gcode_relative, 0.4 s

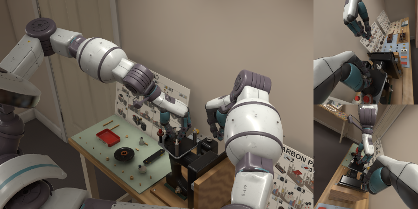R 697 -256 1135, -1 -4 -100, 20 98 -4, 0, tips 21 48 153, 25 68 155, 9 55 85. L 670 -84 1055, 3 -4 -100, -71 70 -5, 5, tips 21 -44 153, 34 -70 155, 9 -69 154. Base. Camera -111 -908 1948, 53 63 -56, 75 -67 -4

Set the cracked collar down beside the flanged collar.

T2 G91 G1 X0.2 Y-0.5 Z29.0 A0.0 B0.0 C0.0 S0.0
